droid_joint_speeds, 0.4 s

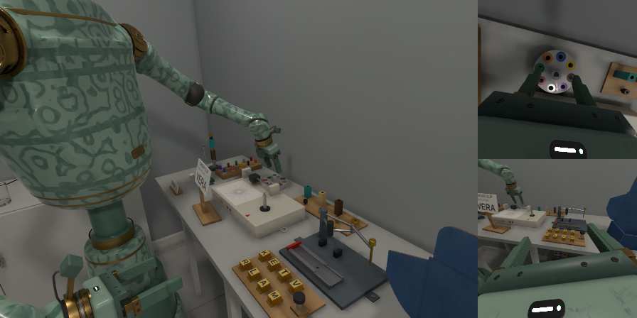R joints -28 25 6 91 147 -67 66, 298 -256 175, 65 76 -8, 75 -61 25, 110. L joints 29 48 -49 70 -158 68 42, 459 465 86, 24 21 -95, 63 -77 -1, 60. Torso joints 516. Base. Camera 543 -630 543, -19 92 -35, 98 18 -8

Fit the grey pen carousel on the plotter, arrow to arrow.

[0.01, 0.00, 0.00, -0.01, 0.00, -0.01, 0.00, 0.00, 0.06, -0.07, -0.15, -0.20, 0.09, -0.19, 0.07, 0.45, 0.003, 0.000, 0.000, 0.000]
